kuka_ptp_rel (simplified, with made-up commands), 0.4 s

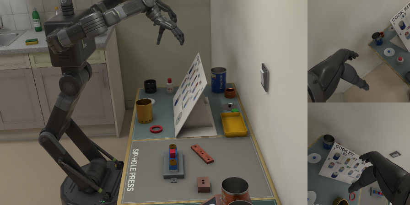R joints 115 35 -99 94 -101 75 -119, 544 -131 372, 0 0 -100, 100 0 0, 96, tips 15 -12 123, 21 106 124, 4 106 125, -13 107 122, -28 104 102. L joints 122 63 -102 114 81 -76 52, 458 276 360, 0 -1 -100, -100 0 0, 96, tips 15 12 123, 21 -106 124, 4 -106 125, -13 -107 122, -28 -104 102. Torso joints 387. Base. Camera 816 -1922 925, -19 88 -43, 98 17 -8

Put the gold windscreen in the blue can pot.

R: PTP_REL {A1 0.07, A2 0.11, A3 0.02, A4 0.21, A5 -0.01, A6 0.05, A7 0.10}
L: PTP_REL {A1 0.10, A2 0.08, A3 0.05, A4 0.17, A5 0.03, A6 -0.10, A7 0.08}
SET_base({forward 16.2, left -21.7, turn_left -9.97})
